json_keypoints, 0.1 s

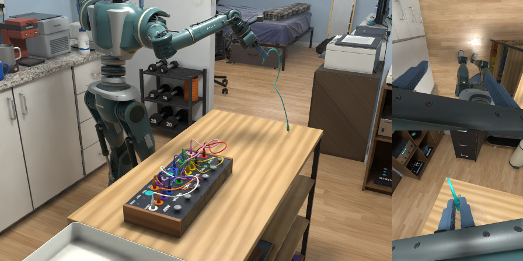R 226 -690 1187, 49 -48 -73, -71 -71 0, 11. L 331 252 1266, 0 0 -100, 0 -100 0, 110. Base. Camera -1257 -1652 1621, 68 61 -41, 67 -74 1
{"right": {"points": [167.8, -631.8, 1274.0, 237.0, -679.1, 1186.8, 215.3, -700.7, 1186.7]}, "left": {"points": [330.7, 252.2, 1386.1, 330.8, 187.3, 1266.0, 330.7, 317.3, 1266.1]}, "base": [0.0, 0.0, 0.000]}

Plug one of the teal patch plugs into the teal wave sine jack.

{"right": {"points": [164.4, -610.7, 1320.2, 236.1, -681.7, 1254.6, 220.7, -694.4, 1254.6]}, "left": {"points": [330.8, 252.2, 1385.8, 331.0, 187.2, 1265.8, 330.8, 317.2, 1265.8]}}
